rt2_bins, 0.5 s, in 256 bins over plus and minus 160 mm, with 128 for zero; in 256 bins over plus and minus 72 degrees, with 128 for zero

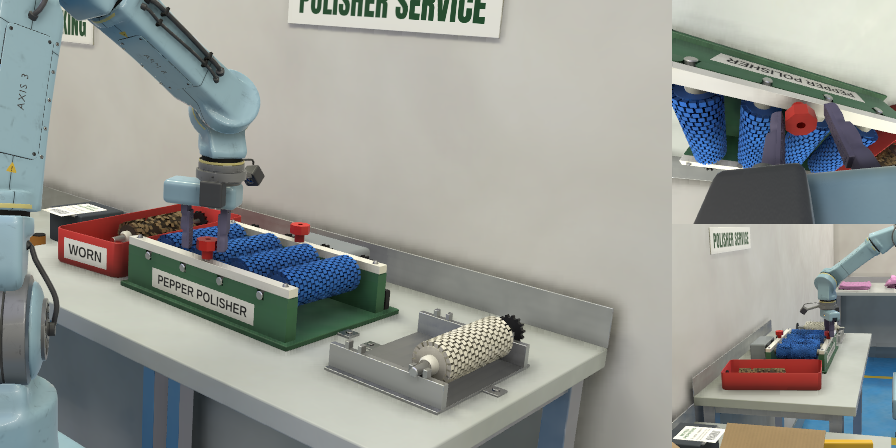R 435 57 101, 1 1 -100, -48 87 0, 40. Camera -361 -811 404, 75 62 -22, 65 -76 7

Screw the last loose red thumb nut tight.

0 136 139 128 127 128 229 112
